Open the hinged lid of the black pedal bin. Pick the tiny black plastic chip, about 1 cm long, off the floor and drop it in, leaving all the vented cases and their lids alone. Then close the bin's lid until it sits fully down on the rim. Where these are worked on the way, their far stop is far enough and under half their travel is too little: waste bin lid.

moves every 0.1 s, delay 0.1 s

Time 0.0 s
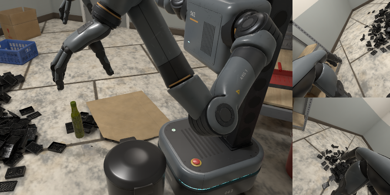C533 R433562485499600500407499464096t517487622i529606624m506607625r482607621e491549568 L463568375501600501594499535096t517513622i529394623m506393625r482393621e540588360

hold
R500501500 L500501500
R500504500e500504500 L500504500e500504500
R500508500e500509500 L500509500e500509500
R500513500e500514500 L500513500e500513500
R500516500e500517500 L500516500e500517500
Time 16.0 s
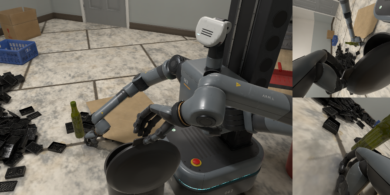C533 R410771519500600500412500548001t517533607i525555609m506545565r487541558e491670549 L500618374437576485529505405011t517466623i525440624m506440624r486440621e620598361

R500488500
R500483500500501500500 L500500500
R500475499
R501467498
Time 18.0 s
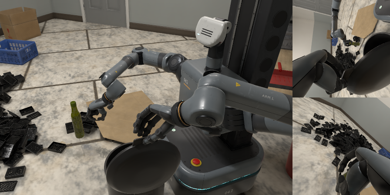C533 R437686480492600499401492514000t517533608i525555609m506545565r487542557e488636565 L499618374437576485530505405011t517466623i525440624m506440624r486440621e620598361

R526470463500491501500
R527472461500491501500e481506475
R528475460500491502500e480507471
R529477460500491502500e479504467
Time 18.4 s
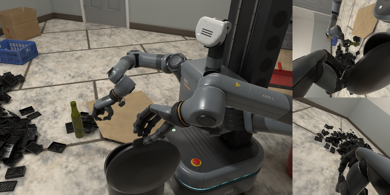C533 R449674464489599497401489501000t517533608i525555609m506545565r487542557e480638555 L500618374437576485530505405011t517466623i525440624m506440624r486440621e620598361

R530480459500490502500
R530484458500489502500e481492460
R531488457500489502500e481481461
R532492456500488502500e484480458
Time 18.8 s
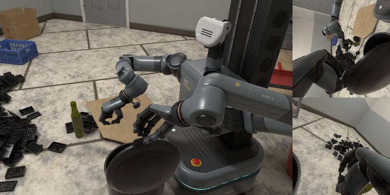C533 R462667446486599496402486485000t517533608i525555609m506545565r487542557e471635538 L499617374437576485530505405011t517467623i525440624m506440624r486440621e620598361

R532499456500487502500e488482457
R531505457500486503500e491490460
R530514459499485503500 Le500502499
R528522462499485503500
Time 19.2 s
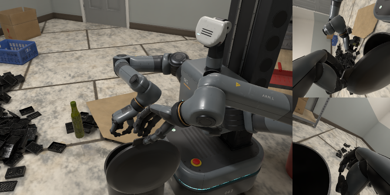C533 R476669427483598493408481465000t517533608i525555609m506545565r487542557e467631520 L500618374437576485530505405011t517466623i525440624m506440624r486440621e620598361

R522528471499490502500
R516529480499495501500
R509526488e501504486
R505520493e500495490
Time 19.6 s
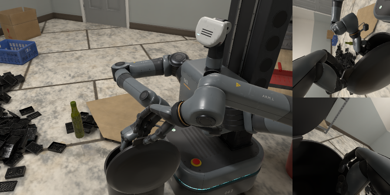C533 R483681417481598491412479456000t517533608i525555609m506545565r487542557e468635510 L499618374437576485530505405011t517467623i525440624m506440624r486440621e620598360

R502510497e500495495
hold
hold
hold
Rt501502499i500498498
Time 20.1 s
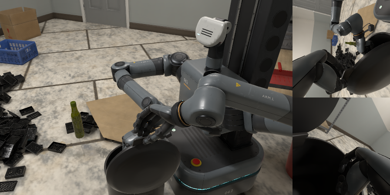C533 R483684416482598491412479457000t517533608i525555609m506545565r487542557e468634508 L499618374437576485529505405011t517467623i525440624m506440624r486440621e620598360

Rt500501500i500499500
Rt500499500i500501500
Rt500498500i500502500
Rt500497500i500503500
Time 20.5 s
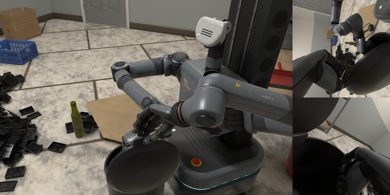C533 R483684416482598491412479457001t517533608i525555609m506545565r487542557e468634508 L500618374437576485529505405011t517467623i525440624m506440624r486440621e620598360

Rt500497500i500506500m500499504r500499504
Rt500499500m500499506r500498506
Rm500499507r500498506
Rt500501500m500500505r500499505
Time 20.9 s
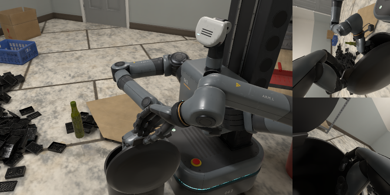C533 R483684416482598491412479457006t517530608i525561609m506544570r487541562e468634508 L500618374437576485529505405011t517467623i525440624m506440624r486440621e620598360

Rm500500503
Rm500500502r500500502
hold
Rr500500501
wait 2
R499491502500503500500
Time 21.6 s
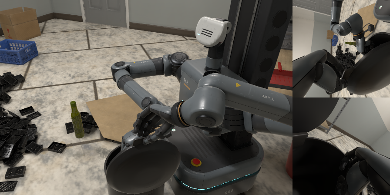C533 R483684416482598491412479457005t517531608i525562609m506544575r487540567e468634508 L500618374437576485529505405011t517467623i525440624m506440624r486440621e620598360

R496480506500508500500e499482496 L500500501
R488471516500513500500e498463503 L498500506498500499500e500500499
R480467527501515500500e499460515 L496499513495500498500
R474469535501514499500e501471528 L493499522491500497500
